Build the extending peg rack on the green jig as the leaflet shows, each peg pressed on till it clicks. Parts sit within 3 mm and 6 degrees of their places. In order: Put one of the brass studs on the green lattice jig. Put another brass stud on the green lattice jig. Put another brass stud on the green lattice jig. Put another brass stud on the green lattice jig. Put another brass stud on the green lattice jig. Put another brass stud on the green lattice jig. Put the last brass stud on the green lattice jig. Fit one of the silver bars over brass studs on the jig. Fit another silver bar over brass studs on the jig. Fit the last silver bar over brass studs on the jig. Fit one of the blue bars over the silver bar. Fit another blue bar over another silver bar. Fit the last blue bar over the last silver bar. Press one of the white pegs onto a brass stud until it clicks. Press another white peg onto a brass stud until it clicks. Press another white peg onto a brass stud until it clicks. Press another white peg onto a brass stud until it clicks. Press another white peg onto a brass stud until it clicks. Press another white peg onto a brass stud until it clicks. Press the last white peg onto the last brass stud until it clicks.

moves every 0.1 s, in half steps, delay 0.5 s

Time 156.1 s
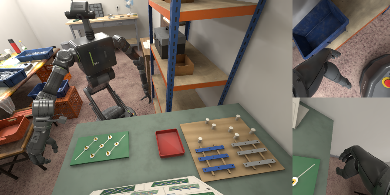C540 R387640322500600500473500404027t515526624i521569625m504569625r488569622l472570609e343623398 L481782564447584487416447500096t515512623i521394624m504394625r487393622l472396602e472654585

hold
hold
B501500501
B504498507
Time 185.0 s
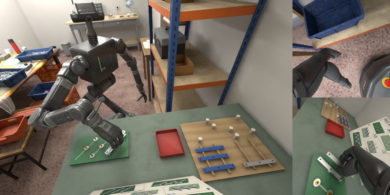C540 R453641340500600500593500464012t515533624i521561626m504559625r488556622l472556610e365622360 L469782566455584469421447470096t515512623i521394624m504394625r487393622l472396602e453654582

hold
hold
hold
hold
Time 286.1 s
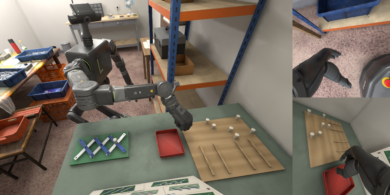C540 R543634353500600500582500443014t515527624i515568626m506544574r490540566l478539560e446580351 L441782568466584458433447448096t515512623i521394624m504394625r487393622l472396602e421654579

hold
hold
hold
hold
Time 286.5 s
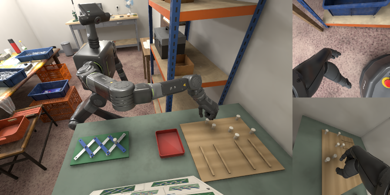C540 R574635367500600500590500457014t515527624i515568626m506544574r490540566l478539560e478580350 L437782562473584452443446438096t515512623i521394624m504394625r487393622l472396602e415654569

hold
hold
hold
hold
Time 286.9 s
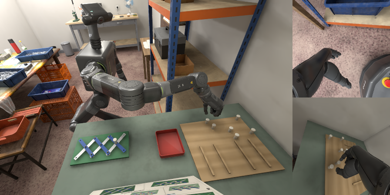C540 R579634371500600500592500460014t515527624i515568626m506544574r490540566l478539560e484580349 L436782561475584452445447436096t515512623i521394624m504394625r487393622l472396602e414654567

R500518507
R501540512500498500500
R501556512
R503554508
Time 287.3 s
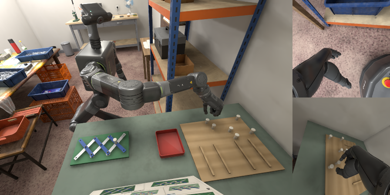C540 R580634371500600500592500460014t515527624i515568626m506544574r490540566l478539560e484580350 L436782561475584451445446436096t515512623i521394624m504394625r487393622l472396602e414654567

R501548504
R501538502
R499530498
R499522498
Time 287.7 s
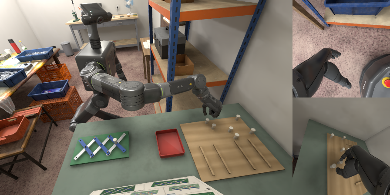C540 R580639372500600500592500461014t515527624i515568626m506544574r490540566l478539560e484581350 L436782561475584451445446436096t515512623i521394624m504394625r487393622l472396602e414654567

R499512498
hold
hold
hold
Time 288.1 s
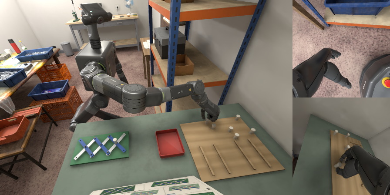C540 R580648373500600500592500461014t515527624i515568626m506544574r490540566l478539560e486585351 L436782561475584451445446436096t515512623i521394624m504394625r487393622l472396602e414654567

Rt500505500i500494500
hold
Rt500505500i500494500
Rt500505500i501494500
Rt500504500i501494500
Rt500504500i501494500
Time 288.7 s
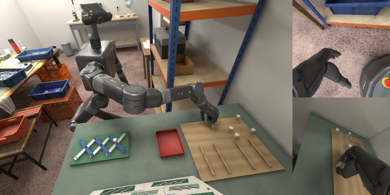C540 R580650373500600500592500461014t515527624i515568626m506544574r490540566l478539560e486587351 L436782561475584451445446436096t515512623i521394624m504394625r487393622l472396602e414654567

Rt500503499i500496499
Rt501505498i501495498m500500497r500500498l501500498
R498496501r500500497
R500492500m500500497l501500497
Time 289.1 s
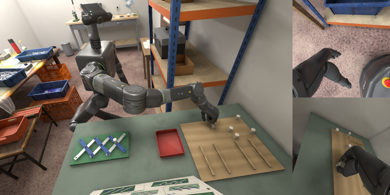C540 R580650373500600500592500461005t515532624i515561626m506544574r490540566l478539560e486587351 L436782561475584451445446436096t515512623i521394624m504394625r487393622l472396602e414654567

R500482500t500504499m500500497r500500497
R500476500e497482500
R498466501m500500498r499501498l500501499
R498456501
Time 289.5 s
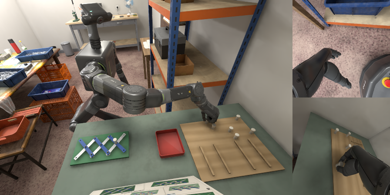C540 R580650373500600500592500461003t515533625i516559626m506544574r490540565l478539559e486587351 L436782561475584451445446436096t515512623i521394624m504394625r487393622l472396602e414654567

R491444494500494500500
R477436485499488498500
R458444474500482497500
R442468466500480497500
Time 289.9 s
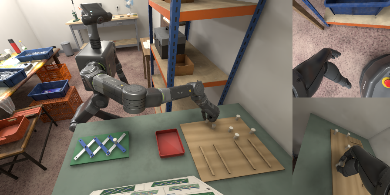C540 R580649373500600500592500461003t515534624i516559626m506544570r491540562l479539556e485586351 L436782561475584451445446436096t515512623i521394624m504394625r487393622l472396602e414654567

R438488464500482497500
R445496469499484498500
R462498479499488498500
hold
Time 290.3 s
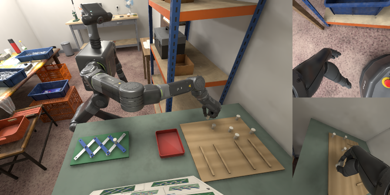C540 R578638372501600499593499464003t515533624i516559626m506544569r490541561l479540556e483582348 L436782561475584451445446436096t515512623i521394624m504394625r487393622l472396602e414654567

hold
hold
hold
B499500499
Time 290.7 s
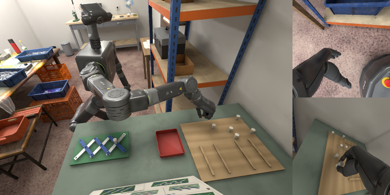C540 R568634366503600499597497475003t515533624i516559626m506544569r490541561l479540556e471582338 L436782561475584452445447436096t515512623i521394624m504394625r487393622l472396602e414654567

B496502493
B488506481
B480510466
B472514452
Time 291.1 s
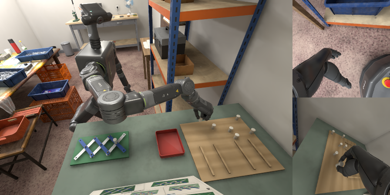C540 R565634364503600499597497478003t515533624i516559626m506544569r490541561l479540556e468582336 L436782561475584452445446436096t515512623i521394624m504394625r487393622l472396602e414654567

B465518441
B460521433
B457523427
R500498503 B455525423
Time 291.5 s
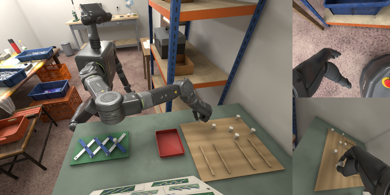C540 R562635361503600499597497476003t515533624i516559626m506544569r490541561l479540556e463582336 L437782561474584452444446437096t515512623i521394624m504394625r487393622l472396602e415654568

B455525422
Rt501504499m500500499l500500499 B457524426
B460521432
B464518440
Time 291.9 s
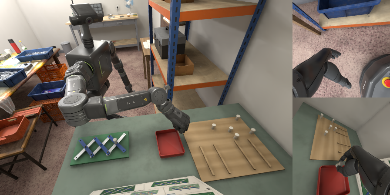C540 R529634346503600499592497460003t515533624i516559626m506544569r490541561l479540556e429582336 L438782563466584457434447447096t515512623i521394624m504394625r487393622l472396602e418654574

B471515450
B479511463
B487507478
hold
